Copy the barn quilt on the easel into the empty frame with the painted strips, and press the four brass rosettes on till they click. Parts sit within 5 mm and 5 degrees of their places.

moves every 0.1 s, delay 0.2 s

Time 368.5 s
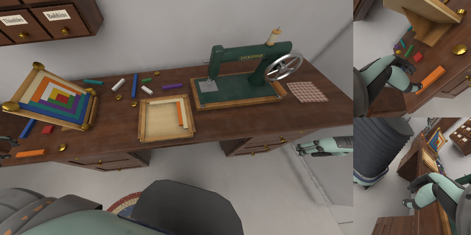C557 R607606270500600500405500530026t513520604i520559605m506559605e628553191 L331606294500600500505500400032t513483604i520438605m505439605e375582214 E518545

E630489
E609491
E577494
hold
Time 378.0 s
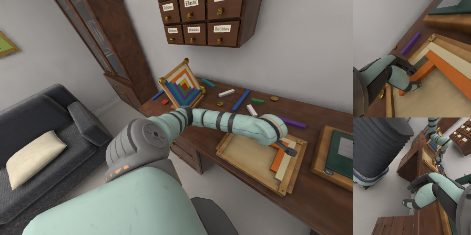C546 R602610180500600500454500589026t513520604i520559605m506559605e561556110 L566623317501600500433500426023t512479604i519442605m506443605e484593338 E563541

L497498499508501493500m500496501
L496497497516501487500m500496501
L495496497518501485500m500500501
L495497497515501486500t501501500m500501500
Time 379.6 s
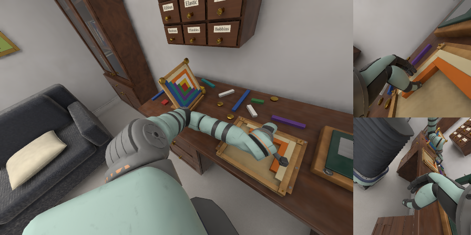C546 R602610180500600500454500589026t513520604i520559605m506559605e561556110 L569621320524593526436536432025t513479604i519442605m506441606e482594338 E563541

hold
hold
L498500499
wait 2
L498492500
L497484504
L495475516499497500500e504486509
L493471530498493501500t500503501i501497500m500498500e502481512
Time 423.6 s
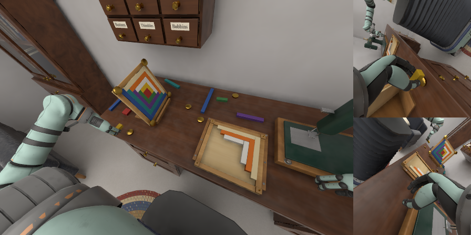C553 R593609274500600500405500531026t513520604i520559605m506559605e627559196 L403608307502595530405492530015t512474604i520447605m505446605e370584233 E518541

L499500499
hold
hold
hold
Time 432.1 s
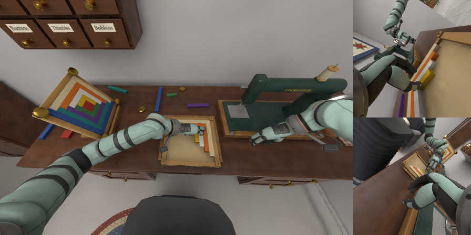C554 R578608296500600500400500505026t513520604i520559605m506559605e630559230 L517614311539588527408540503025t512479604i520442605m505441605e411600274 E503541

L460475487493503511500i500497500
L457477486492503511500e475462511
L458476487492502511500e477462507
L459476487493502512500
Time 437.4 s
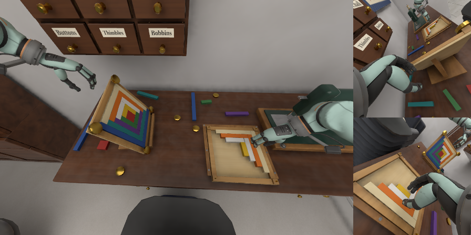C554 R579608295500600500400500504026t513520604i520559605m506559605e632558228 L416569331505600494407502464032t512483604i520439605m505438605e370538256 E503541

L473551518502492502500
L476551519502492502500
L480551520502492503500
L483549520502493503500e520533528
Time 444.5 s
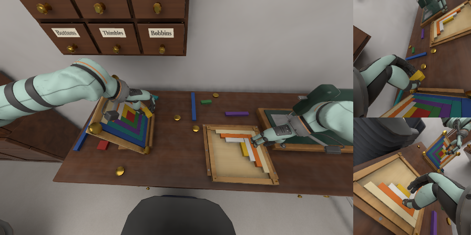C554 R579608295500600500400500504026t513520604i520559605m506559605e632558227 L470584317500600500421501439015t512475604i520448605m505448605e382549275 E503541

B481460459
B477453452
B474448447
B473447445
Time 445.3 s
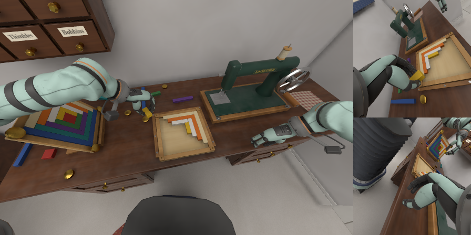C554 R578608295500600500400500504026t513520604i520559605m506559605e632558227 L470584317500600500421500439015t512475604i520448605m505448605e381548275 E503541

B492483482
hold
hold
hold
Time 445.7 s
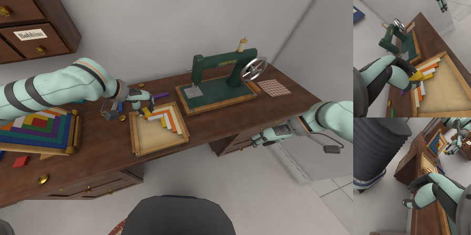C554 R578608295500600500400500505026t513520604i520559605m506559605e630558229 L469584318499600500421500439015t511476604i520449605m505448605e380549276 E503541

hold
hold
Lt502485495i498507497
L500500498
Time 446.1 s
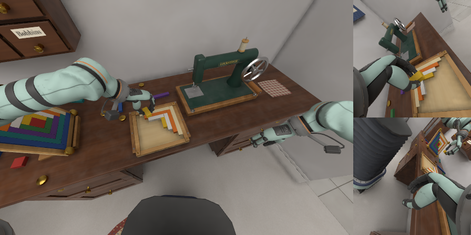C554 R579608295500600500400500504026t513520604i520559605m506559605e633558227 L471584317500600500421500439015t511476604i520449605m505448605e383549275 E503541

hold
hold
hold
R500500497 L500504499500497500500
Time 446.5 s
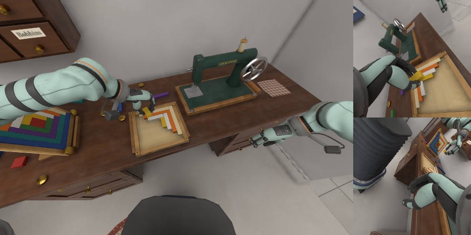C554 R579608295500600500400500504026t513520604i520559605m506559605e632558228 L470584317500600500421500439015t511475604i519448605m505448605e382549276 E503541

L501509501500494500500
L501513503500489500500
L501516505500483500500
L501517505501480500500
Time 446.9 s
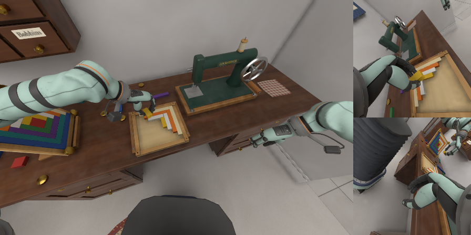C554 R579608295500600500400500504026t513520604i520559605m506559605e632558228 L471586318500600500424500435015t511475604i519448605m505448605e383550276 E503541

L501517505501479500500t503486496
L502517505500478500500
L502517505500478500500
L502517505500478500500
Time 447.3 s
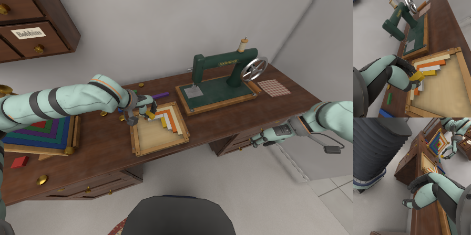C554 R579608295500600500400500504026t513520604i520559605m506559605e632558228 L471594321500600500445500416015t511475604i519448605m505448605e386553279 E503541

L501518504500477500500
L501518504501476500500
L502518504501477500500
L502518504500477500500
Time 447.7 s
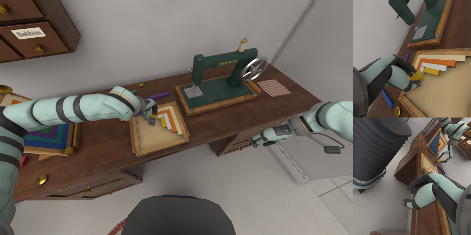C554 R579608295500600500400500504026t513520604i520559605m506559605e632558228 L472602324500600499477499403015t512475604i519448605m505448605e392558284 E503541

L502518504500478500500
L501517503500481500500
L500515501500485500500
L500511499500490500500
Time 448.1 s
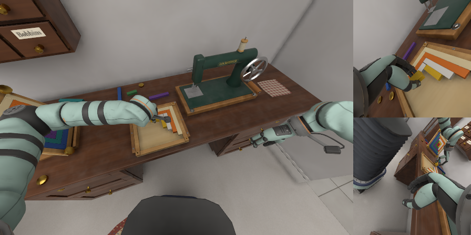C554 R579608295500600500400500504026t513520604i520559605m506559605e632558227 L473610327500600500512500401015t512476604i519448605m505448605e401563289 E503541

L500508498501494500500
L500504498501497500500
hold
hold
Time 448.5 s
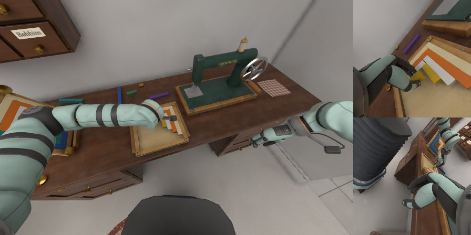C554 R579608295500600500400500504026t513520604i520559605m506559605e632558227 L473615328500600500529500404015t512476604i519448605m505448605e405566291 E503541

hold
hold
L499505498499500499500
L500510498
L500512498500499499500
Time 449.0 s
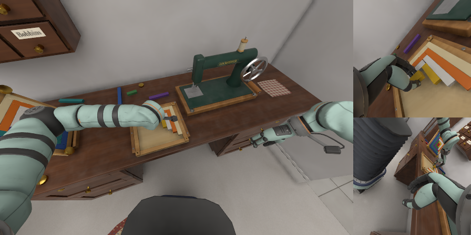C554 R579608295500600500400500504026t513520604i520559605m506559605e632558227 L473616328500600500529500404015t512476604i519448605m505448605e406566291 E503541

L500511498
L501508499
L502505499t501489497i500506498m500505498
Lt500496499i500502499m500502499
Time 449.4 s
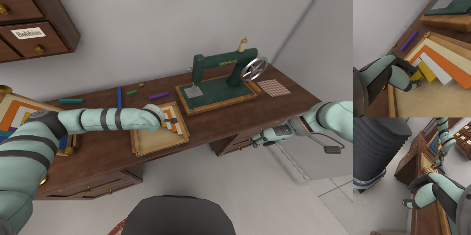C554 R579608295500600500400500504026t513520604i520559605m506559605e632558227 L473621328501600500530499405015t512476604i519448605m505448605e406570290 E503541

Lt500501500i500499500m500499500
L500500497t500501500i499498500
Lt500502500i499498500m500498500
L500500498t500502500i500497500m500497500
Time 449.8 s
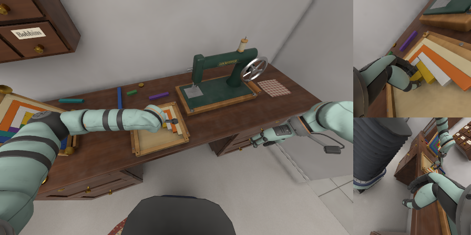C554 R579608295500600500400500504026t513520604i520559605m506559605e632558227 L474621328501600500530500405017t512477604i520447605m505447605e406571290 E503541

Lt500503500m500497500
Lt500502500m500497500
L499500498502500501500t501500500m500496500
L500499496511500504500t500499500
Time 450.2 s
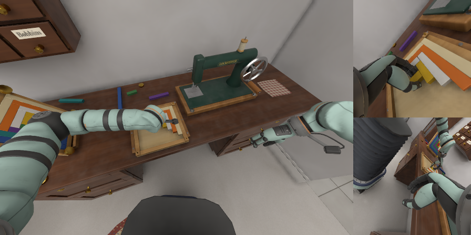C554 R579608295500600500400500504026t513520604i520559605m506559605e632558228 L474621328501600500530500405022t512479604i519444605m505446605e406571290 E503541

L501497494519500506500
L501496494522500507500i500499500
L502496494520500506500t500501500i500498500e511520495
L500498499512500503500e506515496
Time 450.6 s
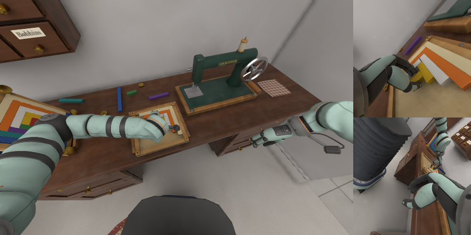C554 R579608295500600500400500504026t513520604i520559605m506559605e632558227 L474620328494598519529520407023t512479604i520444605m505442605e408573289 E503541

L497500506
L496501509
L497500509t501500500
L497499506
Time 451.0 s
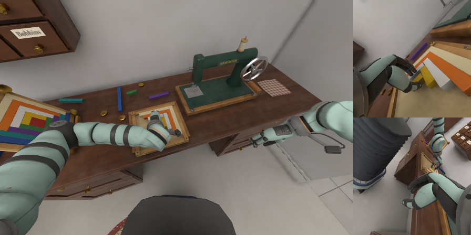C554 R578608295500600500400500504026t513520604i520559605m506559605e632558228 L473619330490594534528535411025t512480604i520442605m505442605e410580287 E503541

L498499503
L499499498
L500499495
L501499495
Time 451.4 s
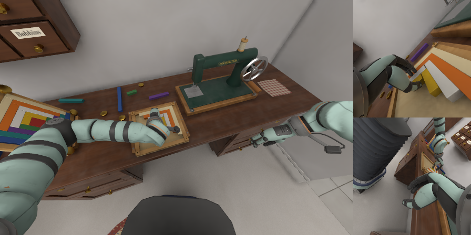C554 R578608295500600500400500504026t513520604i520559605m506559605e632558227 L473619333490594534528535411025t513480604i520442605m505442605e409577288 E503541

hold
hold
hold
L499493497
L499485498499501500500
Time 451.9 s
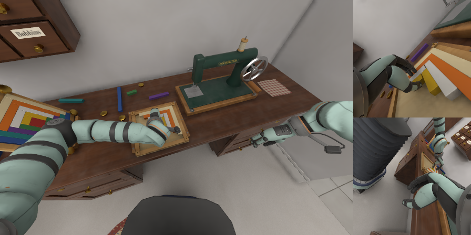C554 R578608295500600500400500504026t513520604i520559605m506559605e632558227 L473619332490594534528535411025t513480604i520442605m505442605e409578288 E503541

L499482499494506498500
L499482499488511497500t500504500i500496500m500496500
L498486500485514498500t500509500i500490500m500490500
L499491500484516498500t500513500i500487500m500487500
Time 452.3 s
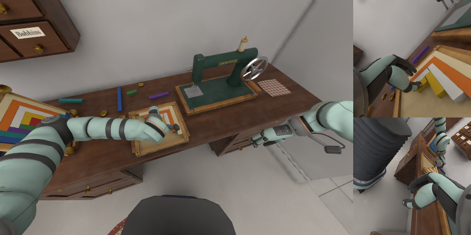C555 R578608295500600500400500504026t513520604i520559605m506559605e632558227 L473614332493595530525531408025t513480604i520442605m505442605e407574289 E503541

L499493500485514499500
L499494500488511499500
L500496499492508499500
L500496499496504500500
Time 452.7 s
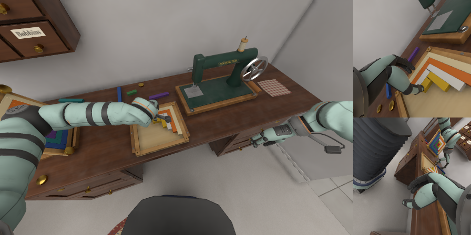C554 R579608295500600500400500504026t513520604i520559605m506559605e632558227 L473609333499600508504508400047t513490604i520430605m505430605e400562289 E503541

L500498498498502500500
hold
hold
hold
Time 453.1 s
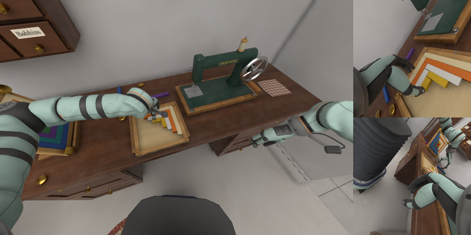C555 R579608295500600500400500504026t513520604i520559605m506559605e632558227 L473607332500600500496500400052t513493604i520429605m505429605e398559288 E503541

hold
hold
L500501498
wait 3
B501496500
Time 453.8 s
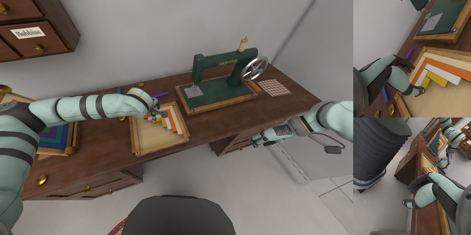C555 R579608295500600500400500504026t513520604i520559605m506559605e632558227 L473608332500600500495500400052t513493604i520429605m505429605e398559288 E503541

B505484500
B509471500
B511464500
B510468500
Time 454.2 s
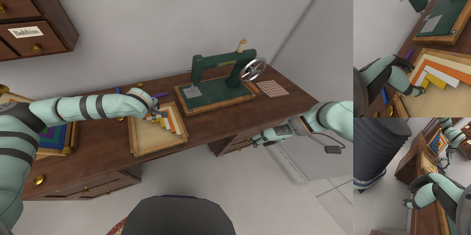C554 R580607295501600500400501505026t513520604i520559605m506559605e635558228 L474608333501600500495500400052t513493604i520429605m505429605e401560289 E503541

B506481500
hold
hold
hold
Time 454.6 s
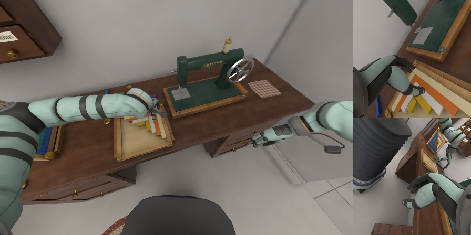C555 R577608294499600500400499504026t513520604i520559605m506559605e629557227 L471608332500600500496500400052t513493604i520429605m505429605e395559287 E503541

L502500499
hold
hold
hold
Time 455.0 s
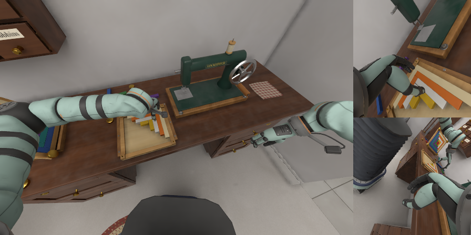C554 R579608295500600500400500504026t513520604i520559605m506559605e633558228 L473608333501600500495500400052t513493604i520429605m505429605e399559288 E503541

hold
hold
R500500497
E509500
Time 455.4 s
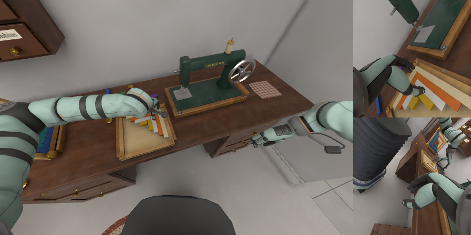C554 R579608295500600500400500504026t513520604i520559605m506559605e632558227 L473608332500600500496500400052t513493604i520429605m505429605e398559288 E503541

E532500
E564500
E596500
E621500
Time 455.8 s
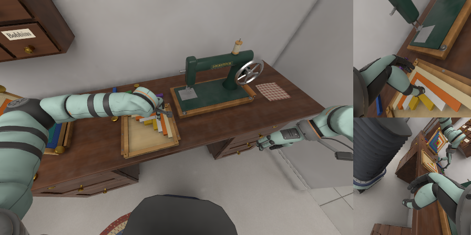C554 R583608289500600500401500512026t513520604i520559605m506559605e632558217 L481608334500600500488500401052t513493604i520429605m505429605e403559295 E507541

E634500
E633500
R499500498 E618500
E591500
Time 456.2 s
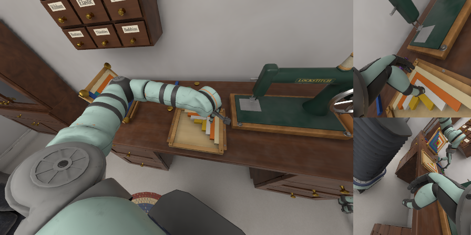C551 R601609240500600500419500559026t513520604i520559605m506559605e609559154 L534608329500600500441500419052t513493604i520429605m505429605e448560334 E537541

E556500
hold
hold
hold
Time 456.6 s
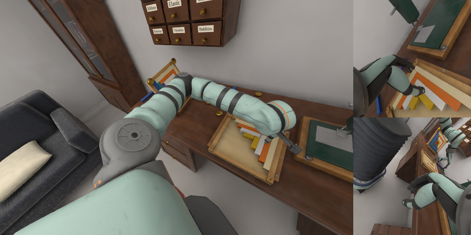C546 R598610201500600500447500585026t513520604i520559605m506559605e573560118 L569610309500600500415500447052t513493604i520429605m505429605e490562345 E559541

hold
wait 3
Le501522494
Le498542489
Le498549484
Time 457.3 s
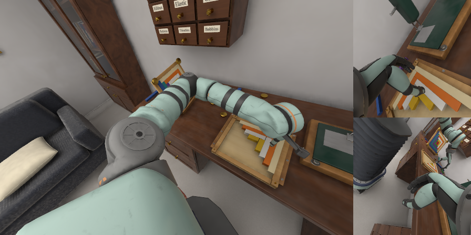C546 R597610199500600500449500586026t513520604i520559605m506559605e570560117 L571610307500600500414500449052t513493604i520429605m505429605e493562345 E560541

Le499551479
Le500551474
L498500499e502549468
Le503546463
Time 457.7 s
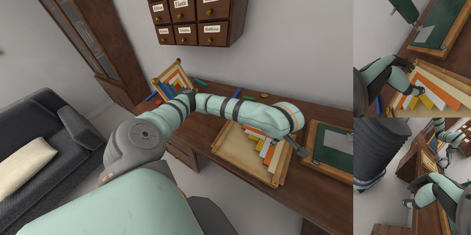C546 R597610199500600500449500586026t513520604i520559605m506559605e570560117 L571610307500600499414500449052t513493604i520429605m505429605e490581340 E560541

L497501499e504533469
Le504514484
hold
hold
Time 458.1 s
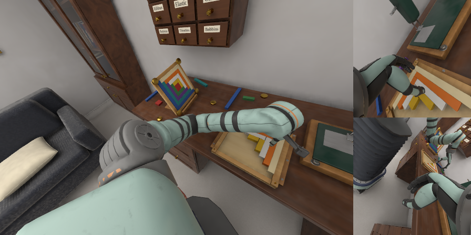C546 R597610199500600500449500586026t513520604i520559605m506559605e570560117 L570610307500600499414500449052t513493604i520429605m505429605e490601326 E560541

hold
L492499504
L484499510500499500500
L471500520500498500500
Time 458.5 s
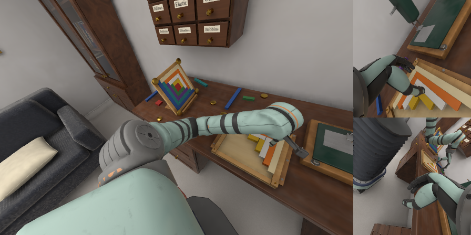C546 R597610199500600500449500586026t513520604i520559605m506559605e570560117 L570610308500600500414500449052t513493604i520429605m505429605e490601325 E560541

L460500528500498500500
L452503532500498500500
L448505534500497501500
L446506533499498503500
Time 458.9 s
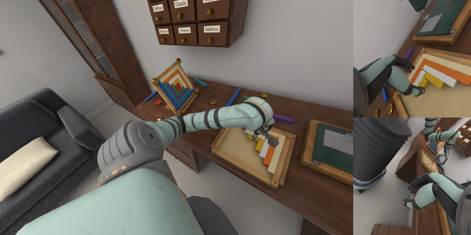C546 R597610199500600500449500586026t513520604i520559605m506559605e570560117 L557610318501600500415501447052t513493604i520429605m505429605e477601331 E560541

L445506531499498504500e446490504
L444506529499498504500e447490498
L444506526499499505500e449488494
L442505523499499505500e452487490
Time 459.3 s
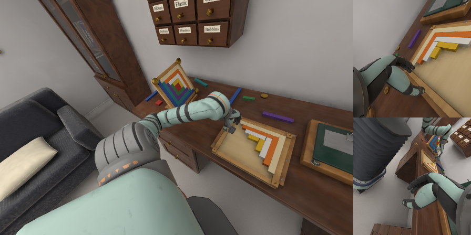C546 R597610199500600500449500586026t513520604i520559605m506559605e571560117 L533613332497600499417497444052t513493604i520429605m505429605e449597335 E560541

L441503521499499505500e455487485
L441501519499499505500e459489481
L440499516499499505500e463491477
L439499515499499505500e467493474
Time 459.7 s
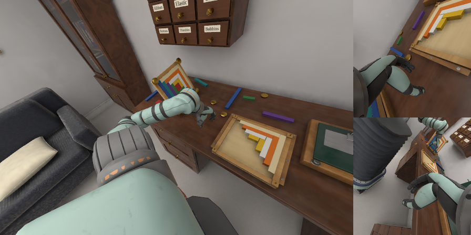C546 R597610199500600500449500586026t513520604i520559605m506559605e571560117 L508614342490599497418490444052t513493604i520429605m505429605e422590329 E560541

L439498515499499504500e471493472
L439497515499498503500e475493472
L438496515499497503500e480494474
L438496517499497502500
